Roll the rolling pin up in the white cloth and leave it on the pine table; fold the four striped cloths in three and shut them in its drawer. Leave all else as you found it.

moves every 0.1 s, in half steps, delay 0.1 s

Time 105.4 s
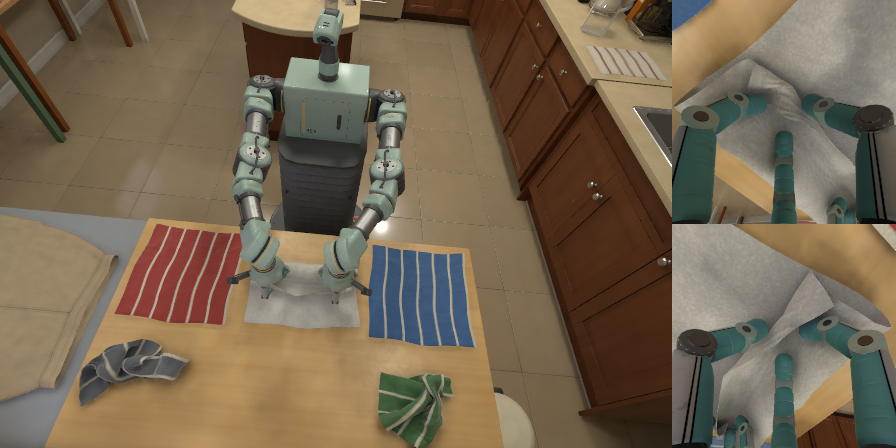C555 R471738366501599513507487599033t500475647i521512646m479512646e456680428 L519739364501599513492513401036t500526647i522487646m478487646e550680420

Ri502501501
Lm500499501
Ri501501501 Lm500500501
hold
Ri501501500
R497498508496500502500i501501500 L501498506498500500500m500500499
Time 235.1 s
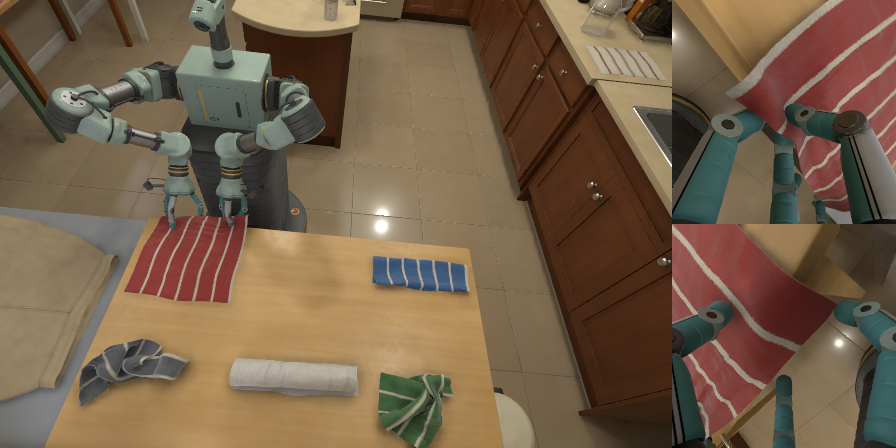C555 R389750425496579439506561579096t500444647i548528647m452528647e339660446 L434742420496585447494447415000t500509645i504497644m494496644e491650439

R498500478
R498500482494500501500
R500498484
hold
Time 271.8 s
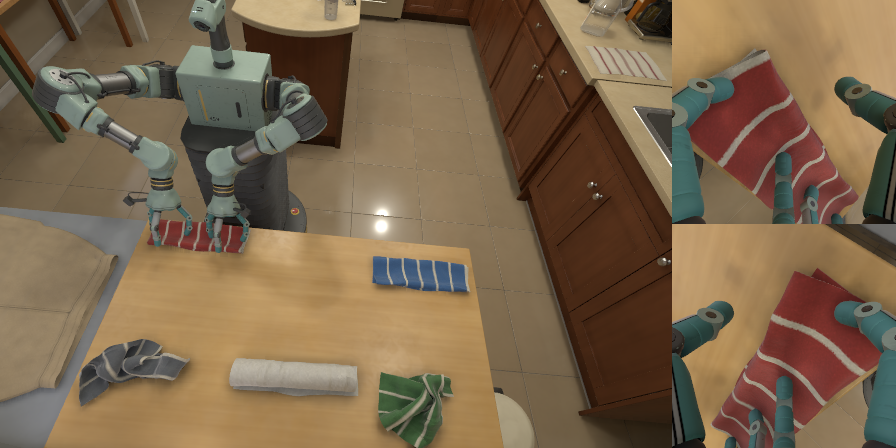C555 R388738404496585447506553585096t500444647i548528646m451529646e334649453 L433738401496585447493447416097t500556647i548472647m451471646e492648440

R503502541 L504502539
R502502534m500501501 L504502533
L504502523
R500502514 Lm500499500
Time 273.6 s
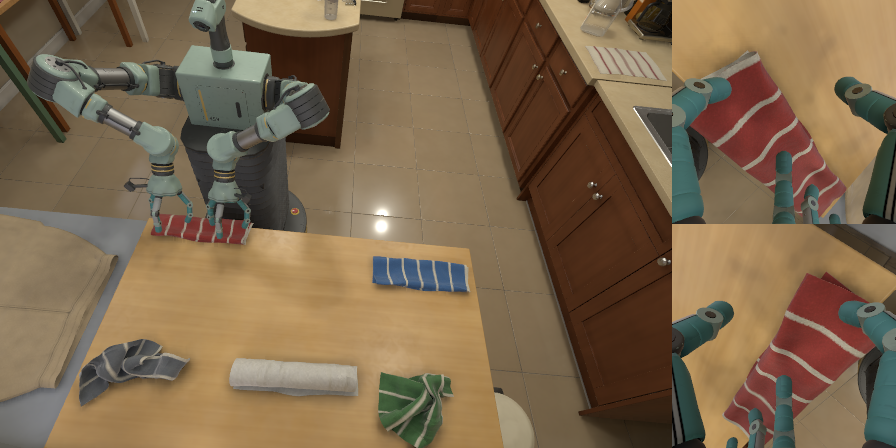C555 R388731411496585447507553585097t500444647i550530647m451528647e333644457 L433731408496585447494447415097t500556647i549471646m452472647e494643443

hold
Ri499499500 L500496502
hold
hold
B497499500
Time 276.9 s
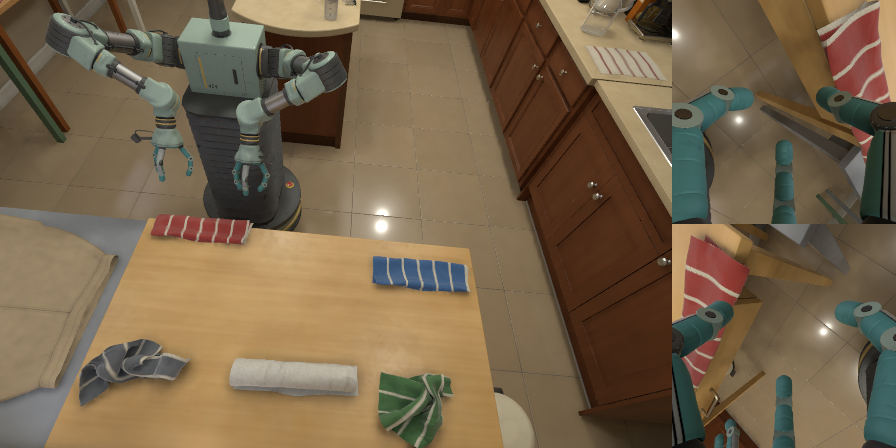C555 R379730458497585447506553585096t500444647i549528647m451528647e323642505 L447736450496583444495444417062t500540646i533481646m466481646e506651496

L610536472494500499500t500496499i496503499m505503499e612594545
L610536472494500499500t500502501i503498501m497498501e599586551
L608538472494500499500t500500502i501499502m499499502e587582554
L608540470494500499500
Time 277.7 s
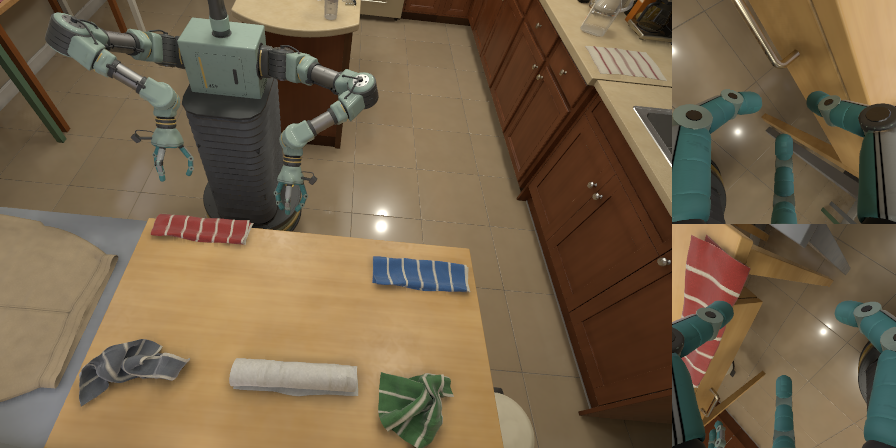C555 R379730458497585447506553585096t500444647i549528647m451528647e323642505 L483749439495579439494439421042t500529646i525485646m475486646e538679515

L598548467492500501500t500497499i497502499m504502499
L584542471t500491497i490506496m511506496
L567534477494500499500t500504502i506497503m493496503
L542520487t500504502
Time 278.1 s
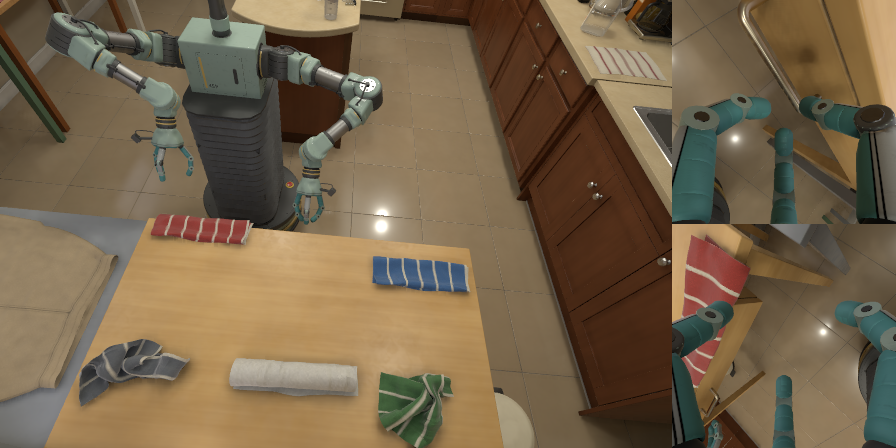C555 R379730458497585447506553585096t500444647i549528647m451528647e323642505 L497757434495577437495437423024t500522644i517490643m484491643e543685521

hold
hold
hold
hold
hold
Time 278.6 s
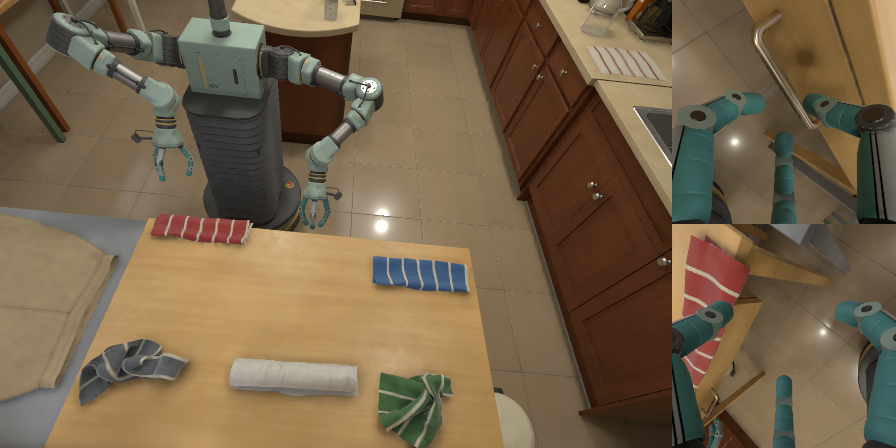C555 R379730458497585447506553585096t500444647i549528647m451528647e323642505 L500758433495577436494436424039t500528646i524486646m476486647e544686522

hold
L496496502
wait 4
L498502498
L497510492
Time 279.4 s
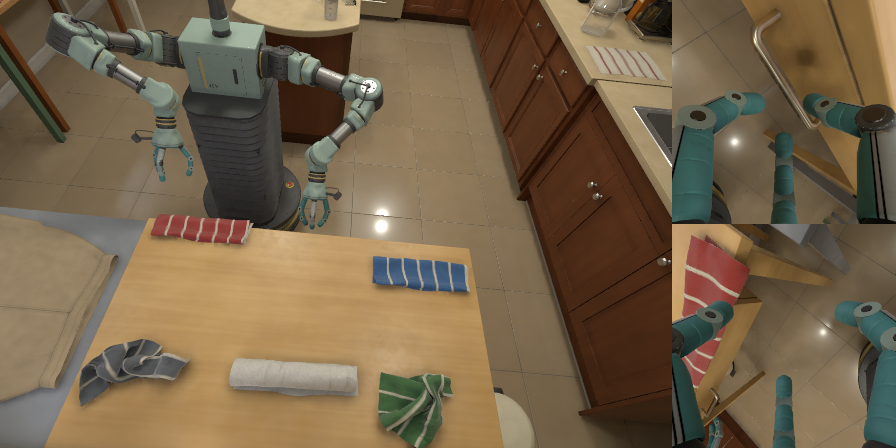C555 R379730458497585447506553585096t500444647i549528647m451528647e323642505 L499758433495577436494436424039t500528646i524486646m476486647e543686521

L496520483
L496528477e479506468
L495532473
L495534471
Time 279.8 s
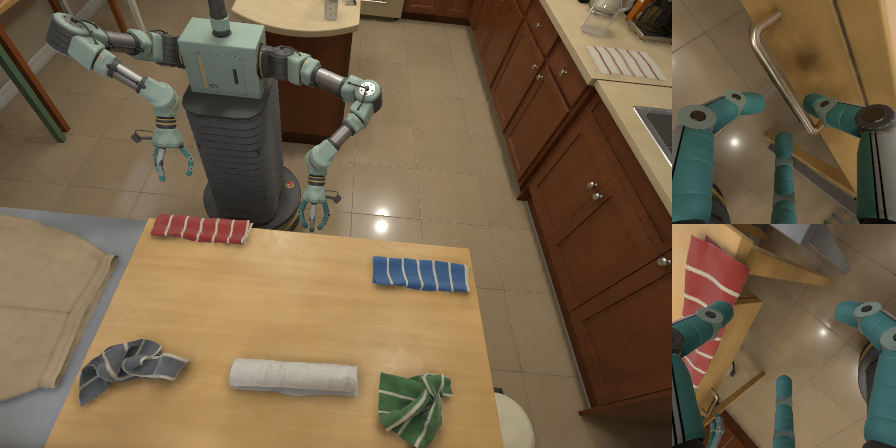C555 R379730458497585447506553585096t500444647i549528647m451528647e323642505 L499761431495577436494436424039t500528646i524486646m476486647e542687519

L495534471
L497534473
L496528477
L496522481
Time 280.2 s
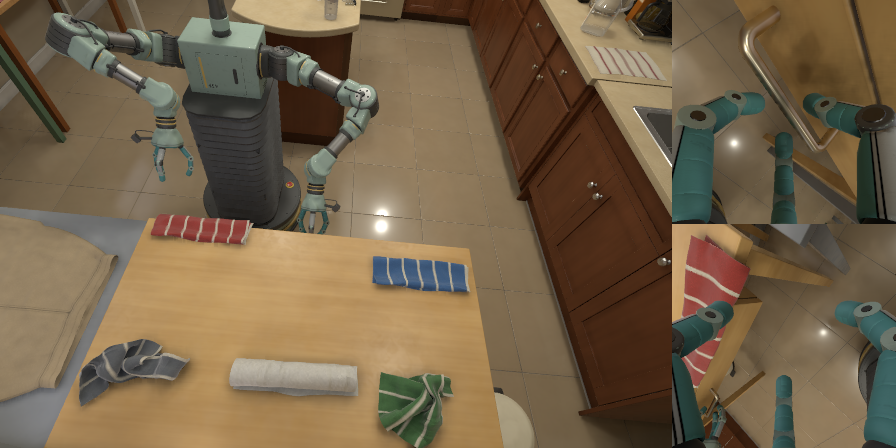C555 R379730458497585447506553585096t500444647i549528647m451528647e323642505 L499768425495577436494436423039t500528646i524486646m476486647e538690513

L497514490
hold
hold
hold
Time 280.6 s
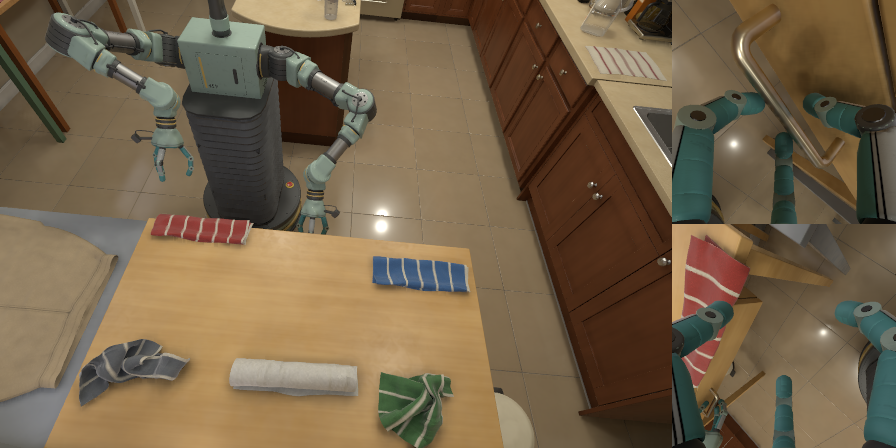C555 R379730458497585447506553585096t500444647i549528647m451528647e323642505 L498770423495577436494436424039t500528646i524486646m476486647e537691512

hold
Lt500498499i497501499m503502499
Lt500491497i488507495m513507495
L498496500t500497500i496502499m504503499
Lt500490497i487507495m513508495
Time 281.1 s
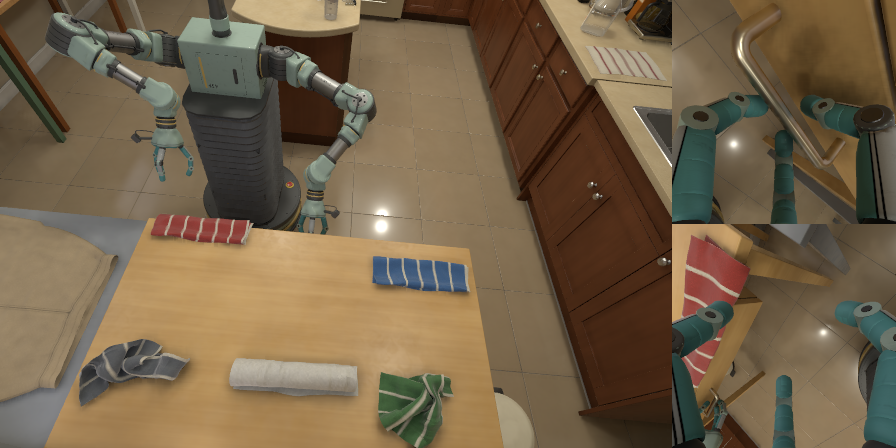C555 R379730458497585447506553585096t500444647i549528647m451528647e323642505 L498771423495577436494436424024t500522645i517490644m483490644e537691512

Lt500501501i500500501m500500501
Lt500504502i505497503m495497503
Lt500505503i507496504m494496504
Lt500499500i500500501m501501500
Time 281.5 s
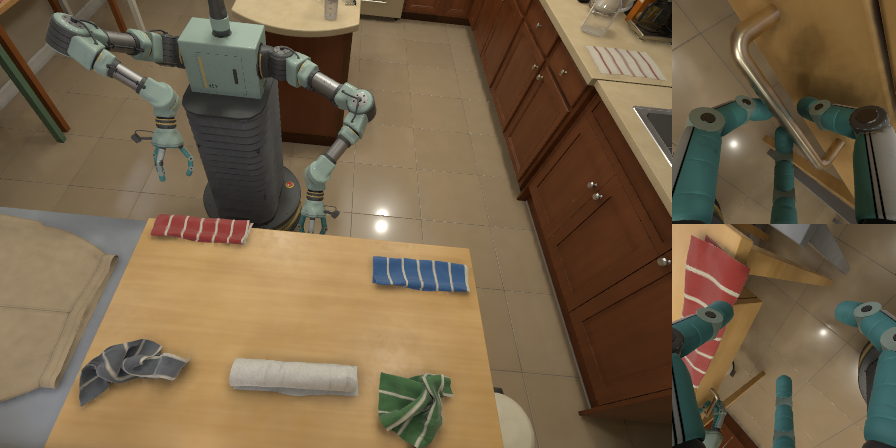C555 R379730458497585447506553585096t500444647i549528647m451528647e323642505 L498770423495577436494436424029t500524646i519489646m481489646e537691512

Lt500497500i499501500m502501500
L500494502t500496498i495503498m505503498
Lt500488495i486508493m514508493
Lt500499500i498501500m502501500
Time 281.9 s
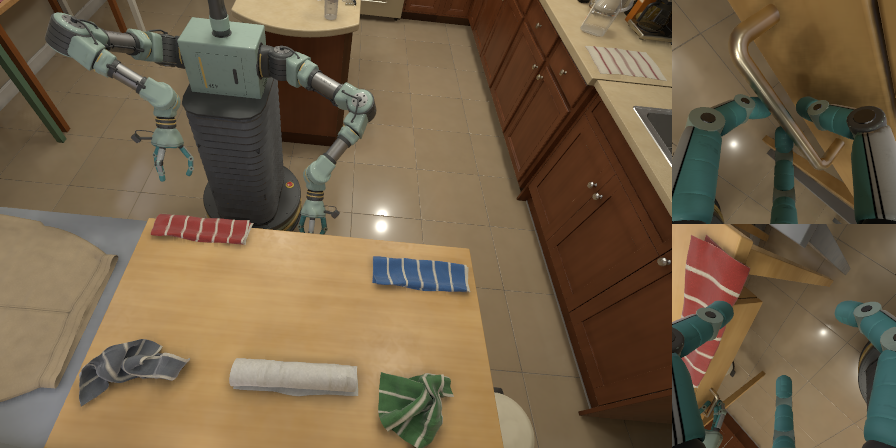C555 R379730458497585447506553585096t500444647i549528647m451528647e323642505 L498770423495577436494436424017t500518644i514492644m487493644e537691512

L498496502t500492497i491505495m510505495
Lt500493497i491506495m509506494
Lt500489495i487508493m513508492
Lt500484491i482511487m518512486
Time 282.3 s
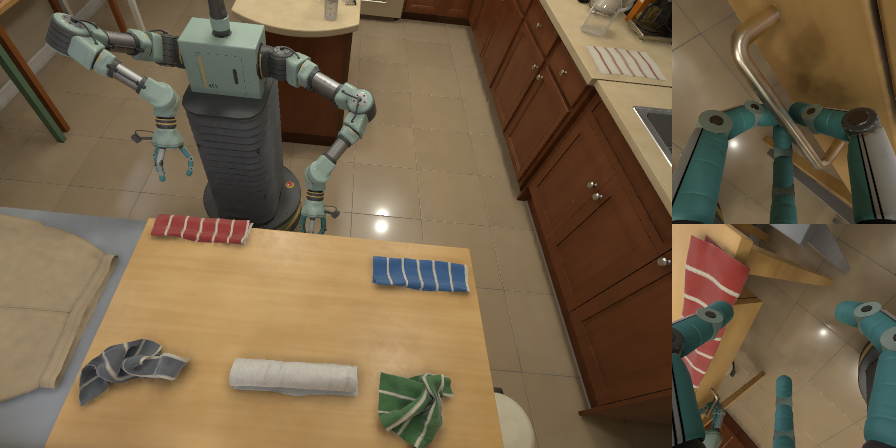C555 R379730458497585447506553585096t500444647i549528647m451528647e323642505 L498771423495577436494436423003t500513643i507495641m494495641e537691511

L498492502t500484491i482511487m518512486
L498492502t500483491i481511486m519512485
R498496504
Lt500484491i481511485m520511485
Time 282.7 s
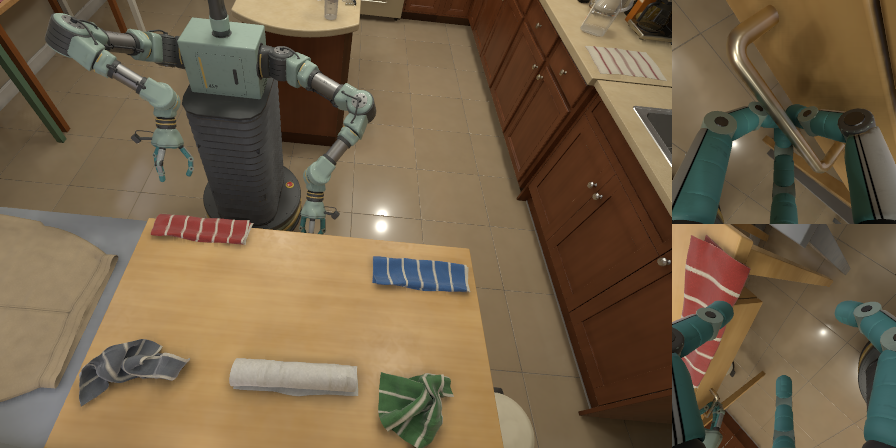C555 R379730458497585447506553585096t500444647i549528647m451528647e323642505 L498771422495577436494436423000t500509642i506497641m495497641e537691511

Lt500484491m520512485
Lm520512484
Li480512485
Lt500483490m521512483
Li480512484
Li479512484
hold
hold
Lt500483489i479512483m522513483
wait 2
L499494506t500482489
L499496506m522513482
L499498510
L500500514
L500500522i478512483m522512482
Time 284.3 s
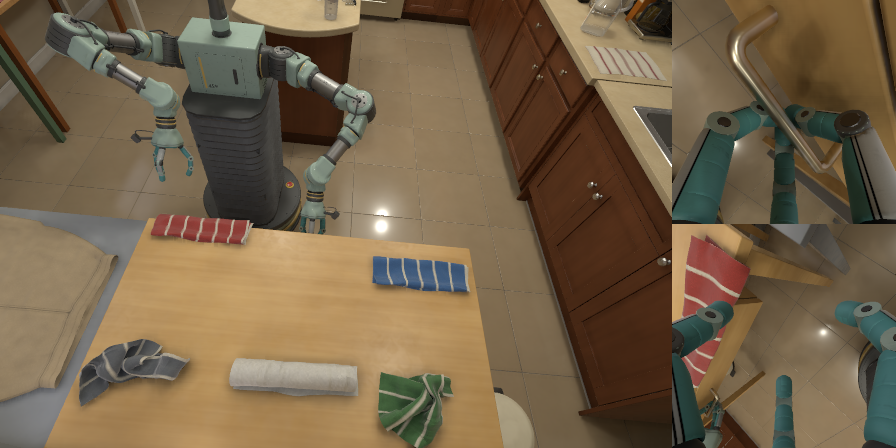C555 R379730458497585447506553585096t500444647i549528647m451528647e323642505 L498771422495577436494436424000t500509643i506498642m495498642e537691511

L500498532502500500500
L501498544
L502498557504500500500
L503498563506500499500t500480487i478510482
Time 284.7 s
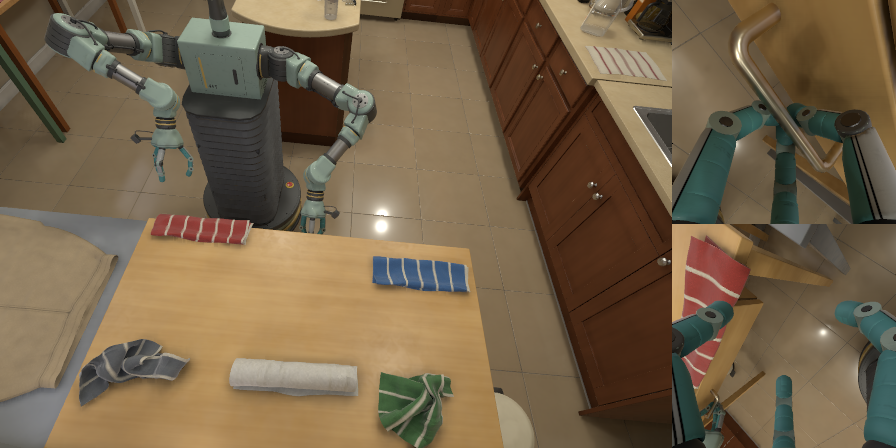C555 R379730458497585447506553585096t500444647i549528647m451528647e323642505 L498771424495577436494436424000t500510644i506499642m495499642e538691513

L503498567
L503498567508500499500
L502498569510500499500
L504498569512500499500
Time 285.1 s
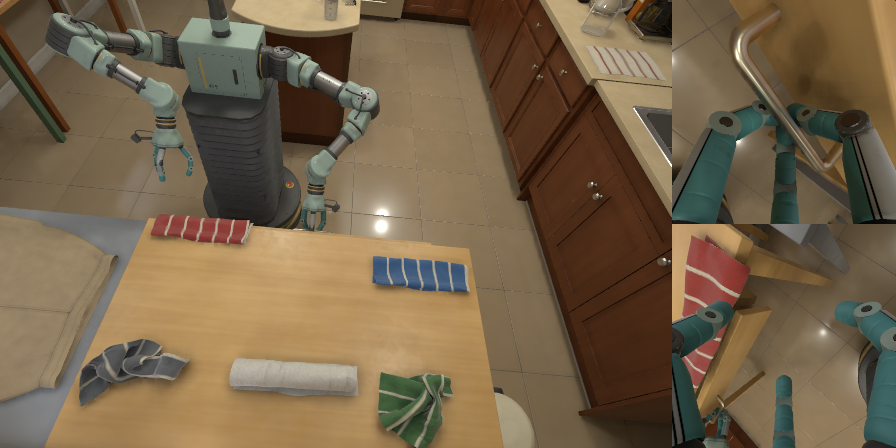C555 R379730458497585447506553585096t500444647i549528647m451528647e323642505 L499771432495578438494438422000t500510644i506499642m495499642e542691518

L504498573512500499500
L504498575512500499500
L503498579512498499500
L505498581512498499500
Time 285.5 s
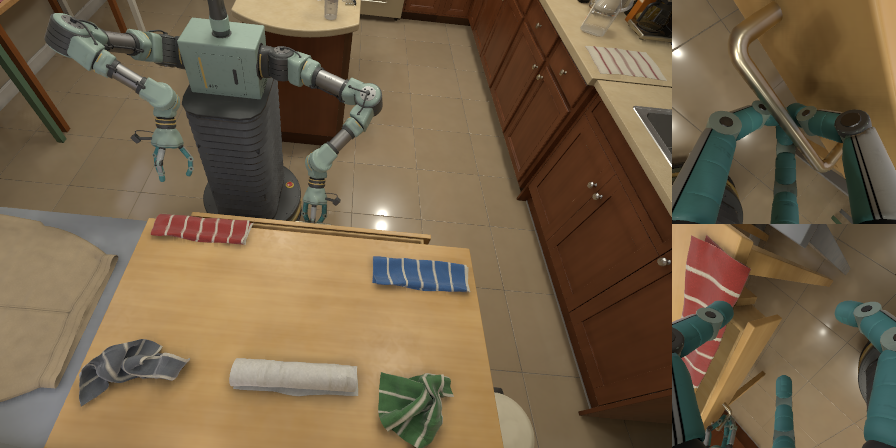C555 R379730458497585447506553585096t500444647i549528647m451528647e323642505 L500771441495582443494443418000t500510644i506499642m495500642e545691523

L505498585512500499500
L504498587512500499500
L504498589512500499500
L503498581512500499500
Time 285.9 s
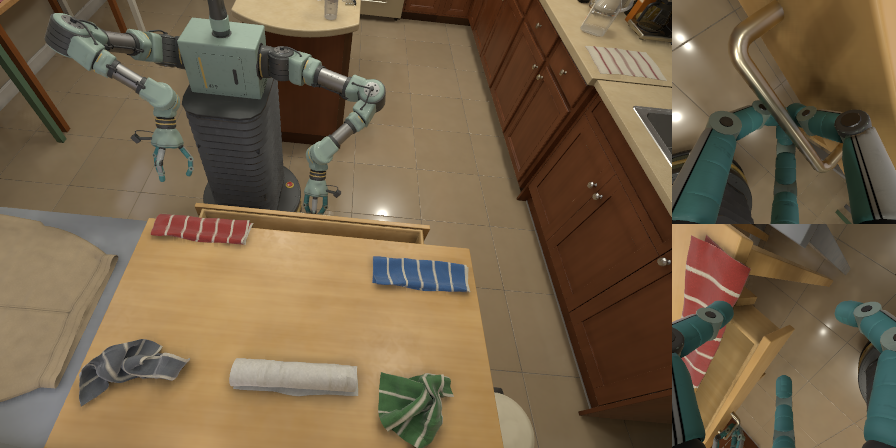C555 R379730458497585447506553585096t500444647i549528647m451528647e323642505 L500771450496585447494447416000t500510644i506499642m495500642e547691528

L502498569
L503498549
L500498532i478510482
hold
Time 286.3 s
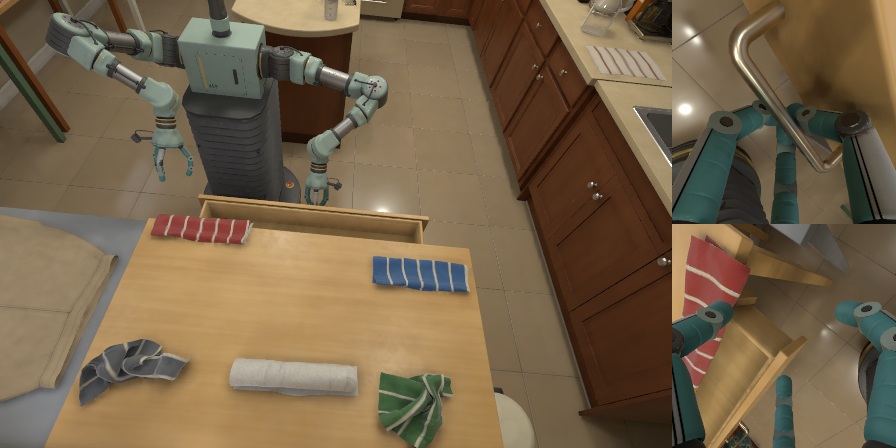C555 R379730458497585447506553585096t500444647i549528647m451528647e323642505 L501771460496587451493450413000t500510644i506500642m495500642e550691534

hold
hold
L500498520504498500500
L499498524
L501498528506498499500
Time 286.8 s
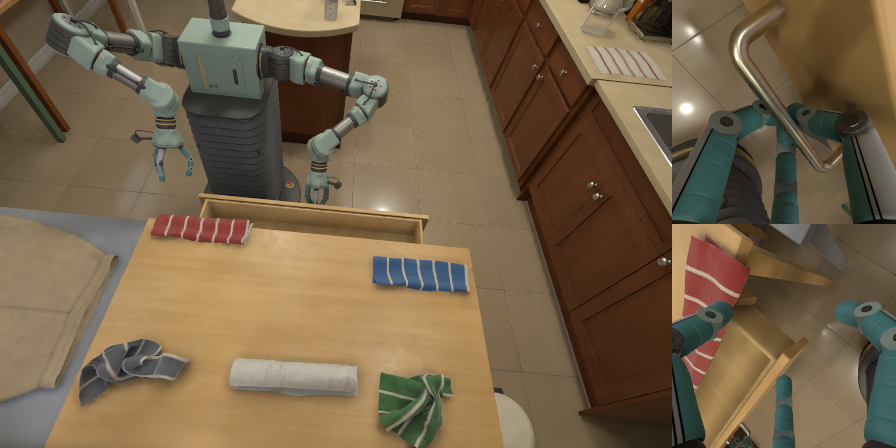C555 R379730458497585447506553585096t500444647i549528647m451528647e323642505 L501771460496587451493451413000t500510644i506500642m495500642e550691535

L500498532506500499500
L500498532506500499500
L501498530506500499500
L501498526
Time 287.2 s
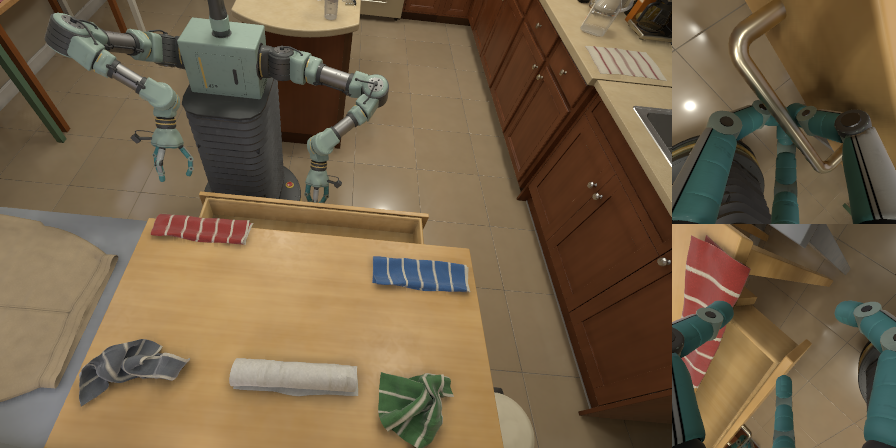C555 R379730458497585447506553585096t500444647i549528647m451528647e323642505 L501771463496588453493453412000t500510644i506500642m495500642e550691535

hold
hold
hold
hold
L500498522504500500500
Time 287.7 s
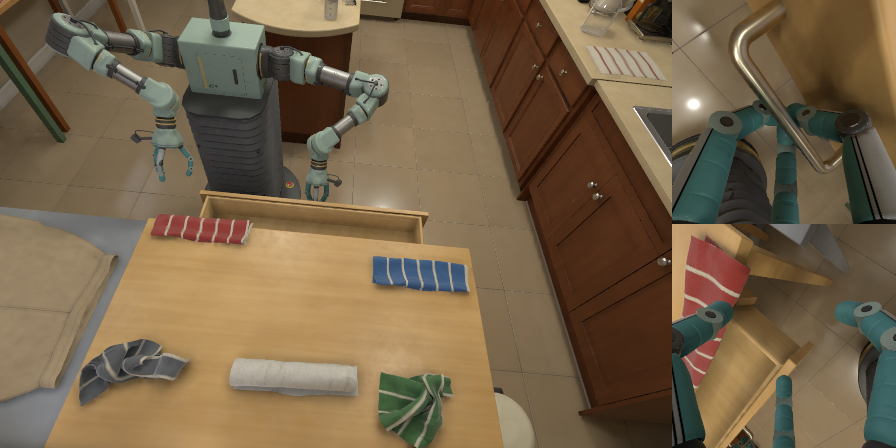C555 R379730458497585447506553585096t500444647i549528647m451528647e323642505 L501771464497589454493454411000t500510644i505500642m495500642e550691536

L500498532506500501500
L501498544510500499500
L502496557514498500500
L503496563516498500500
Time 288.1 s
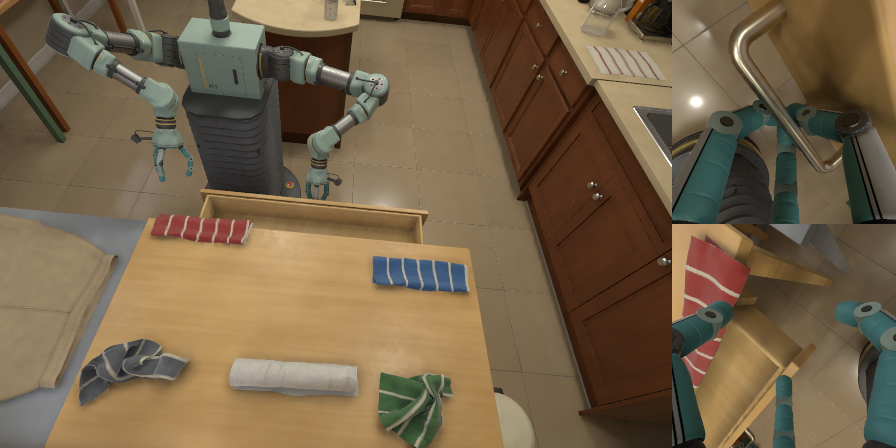C555 R379730458497585447506553585096t500444647i549528647m451528647e323642505 L501771467497590457493457410000t500510644i506500642m495500642e551691538

L503496565518498500500
L503498565518500498500
L503498565518500498500
L501498559516500498500
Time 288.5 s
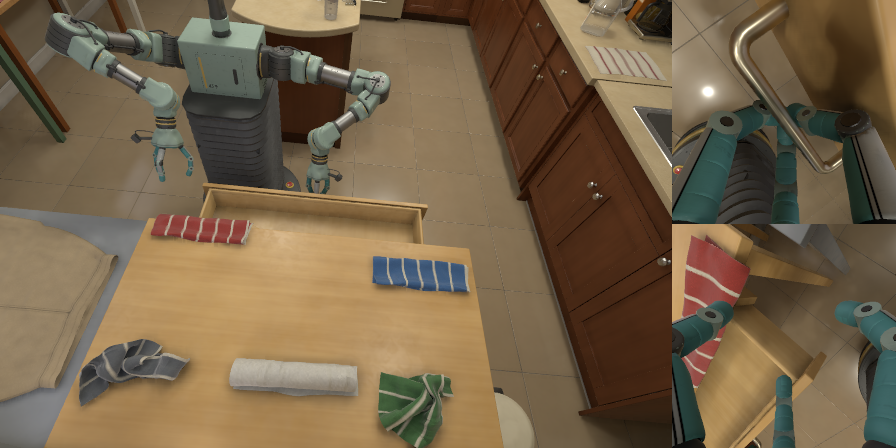C555 R379730458497585447506553585096t500444647i549528647m451528647e323642505 L502771474497593464493464407000t500510644i506500642m495500642e552691540

L500498550514500500500
L500498538t500479487
hold
L500498520
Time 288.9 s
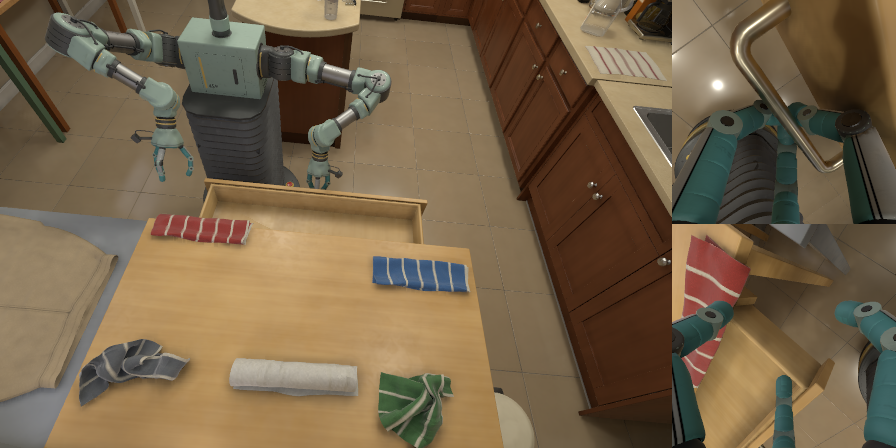C555 R379730458497585447506553585096t500444647i549528647m451528647e323642505 L502771480497595469492469405000t500511645i506501642m495501642e553691543

hold
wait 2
L500498520500498500500
L499498524496498500500
L501498530492498501500
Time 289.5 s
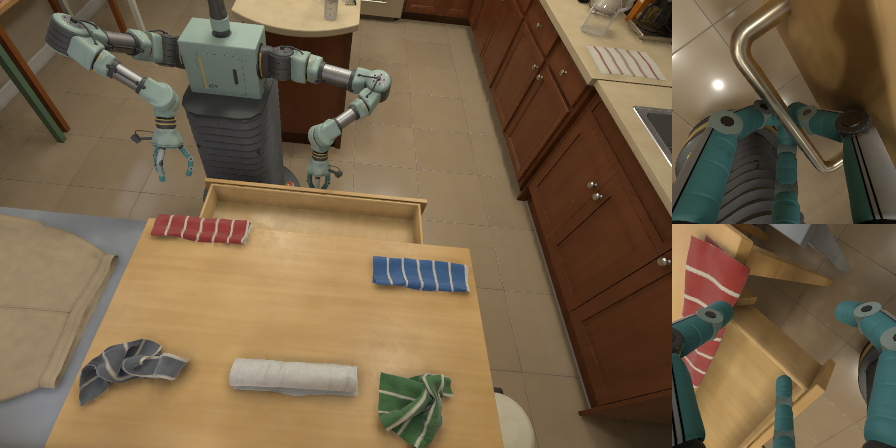C555 R379730458497585447506553585096t500444647i549528647m451528647e323642505 L502771480498595468493468405000t500511645i506501642m495501642e553691544

L500498536486498502500
L502500538484500502500
L501498540482500502500
L500498536484500502500
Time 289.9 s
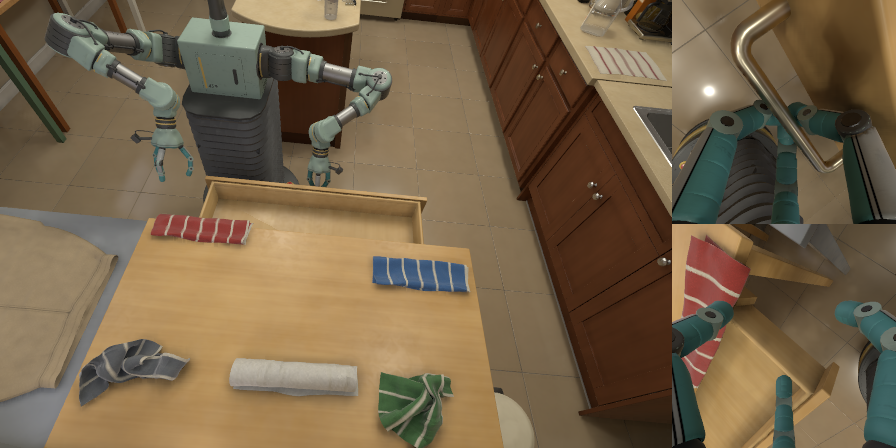C555 R379730458497585447506553585096t500444647i549528647m451528647e323642505 L503771483497592460493460408000t500511645i505501642m495501642e554693550

L500498532486500502500
L499496526
hold
hold
